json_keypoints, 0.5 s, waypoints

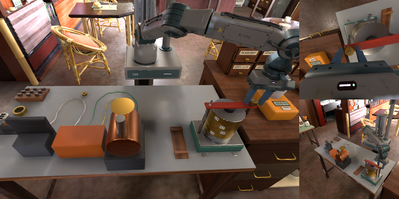R 587 382 245, 0 -1 -100, -15 -99 1, 42. Base. Camera 998 -55 659, -72 7 -69, 7 100 3
{"arm": {"points": [587.5, 383.0, 365.2, 591.8, 413.1, 245.0, 582.3, 351.6, 245.3]}, "base": [0.0, 0.0, 0.000]}

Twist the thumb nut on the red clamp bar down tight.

{"arm": {"points": [588.0, 382.6, 365.4, 589.3, 391.8, 245.3, 585.9, 372.1, 245.4]}}
